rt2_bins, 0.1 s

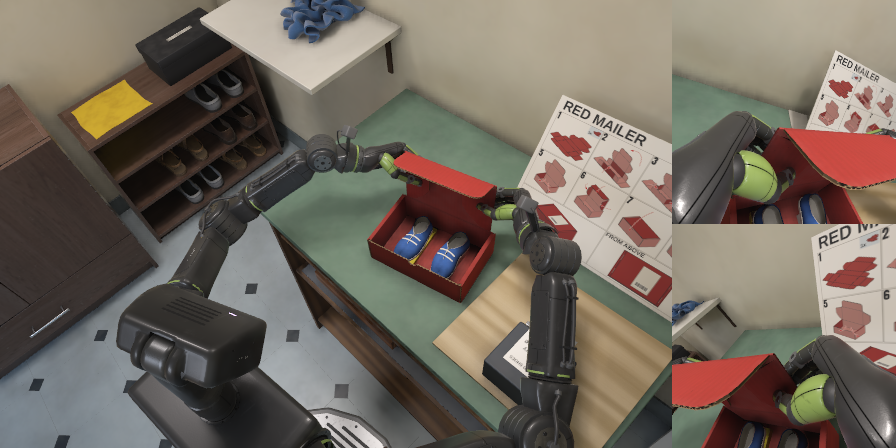R 643 -86 162, -8 89 -46, 100 6 -4, 2, tips 15 41 122, 20 57 124, 3 58 124, -12 59 121, -27 57 109. L 630 64 159, 3 -88 -47, -100 -6 6, 4, tips 15 -40 122, 21 -58 124, 4 -59 124, -12 -59 122, -28 -59 109. Base. Camera 38 -400 1025, 36 49 -79, 65 -74 -17

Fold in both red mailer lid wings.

0 127 127 128 128 127 131 255 128 124 130 128 131 129 128 130 129 128 128 128 128 128 128 127 129 128 129 127 125 255 128 130 129 128 127 129 128 128 128 128 128 128 128 128 128 128 128 128
